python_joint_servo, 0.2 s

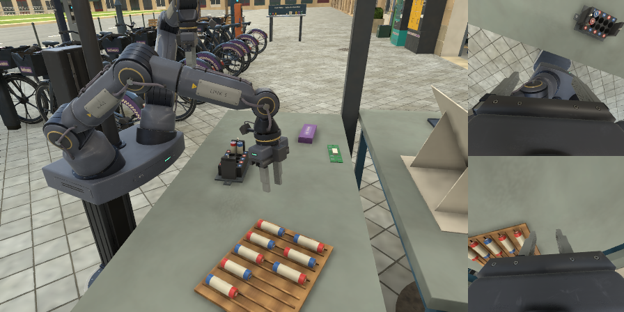R joints -18 62 2 53 -28 67 46, 641 -43 86, 13 -4 -99, 29 96 0, 40. L joints -52 -28 -13 113 -22 107 66, 200 241 323, 0 -1 -100, 48 -88 1, 110. Torso joints 518. Base. Camera 895 -699 529, -44 78 -45, 88 47 -4
right.servo_j([-0.313, 1.083, 0.035, 0.927, -0.483, 1.174, 0.795])
right.gripper.move(0.040)
left.servo_j([-0.909, -0.496, -0.221, 1.978, -0.379, 1.865, 1.154])
left.gripper.move(0.110)
torso.move(0.518)
base.move(0.000, 0.000, 0.000)

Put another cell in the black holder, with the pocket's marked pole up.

right.servo_j([-0.273, 1.035, 0.001, 1.058, -0.654, 0.895, 0.799])
left.servo_j([-0.909, -0.497, -0.223, 1.983, -0.380, 1.861, 1.154])
torso.move(0.520)
